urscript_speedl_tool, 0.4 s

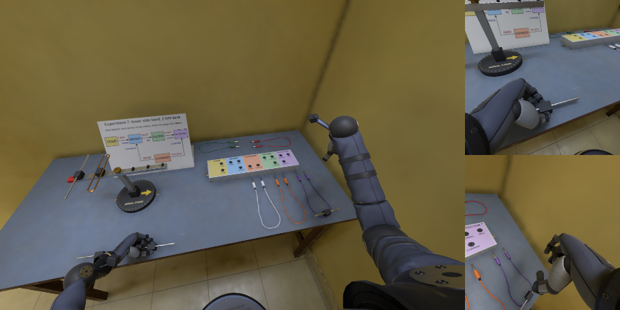R 393 495 480, 0 100 0, 80 0 60, 25, tips 16 19 107, 16 74 107, 6 44 74, -10 41 66, -22 39 59. L -322 737 216, 56 82 10, 16 0 -99, 7, tips 15 -31 124, 15 -62 125, 7 -44 67, -10 -40 60, -21 -39 54. Base. Head -12 45. Camera 754, 0 71 70, 100 0 0

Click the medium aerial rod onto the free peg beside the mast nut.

speedl(in_tool([0.000, 0.000, 0.000, 0.00, 0.00, 0.00]), a=5) # right
rq_move(188) # right
set_thumb([0.000, 0.000, 0.000]) # right
set_index([0.000, 0.000, 0.000]) # right
set_middle([0.000, 0.000, 0.000]) # right
set_ring([0.000, 0.000, 0.000]) # right
set_little([0.000, 0.000, 0.000]) # right
speedl(in_tool([0.065, -0.020, -0.107, 0.08, 0.07, -0.32]), a=5) # left
rq_move(255) # left
set_thumb([0.000, 0.000, 0.000]) # left
set_index([0.000, 0.000, 0.000]) # left
set_middle([0.000, 0.000, -0.005]) # left
set_ring([0.000, -0.002, -0.004]) # left
set_little([-0.001, -0.001, -0.003]) # left
set_base([0.000, 0.000, 0.000])
set_head([0.00, 0.00])
